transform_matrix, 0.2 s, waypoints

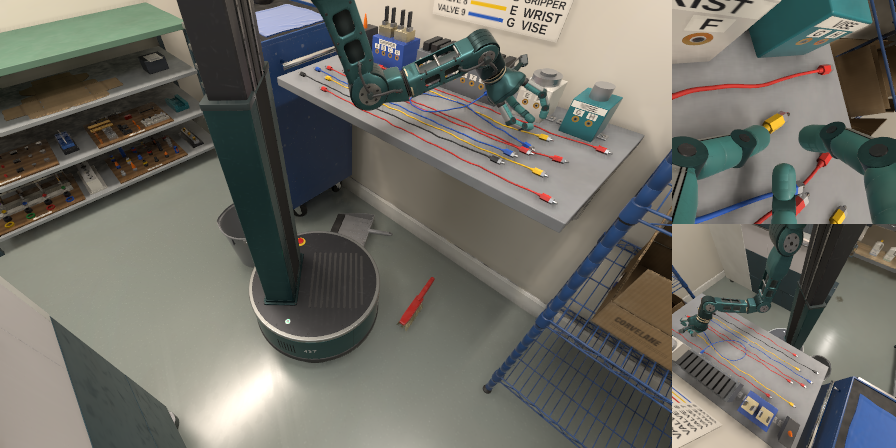R 617 28 931, 72 -33 -60, -9 -91 40, 26, tips 0 -21 153, 19 11 152, -18 10 152. Base. Camera 162 -794 1391, -5 69 -72, 100 4 -3
matrix: 0.684 -0.086 0.724 0.617 0.236 -0.913 -0.332 0.028 0.690 0.398 -0.604 0.931; gripper: 0.026; thumb: 0.000 -0.021 0.153; index: 0.019 0.011 0.152; middle: -0.018 0.010 0.152
base: 0.000 0.000 0.000

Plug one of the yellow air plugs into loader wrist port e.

matrix: 0.689 -0.109 0.716 0.616 0.218 -0.911 -0.349 0.027 0.691 0.397 -0.604 0.932; index: 0.019 0.011 0.153; middle: -0.018 0.011 0.152
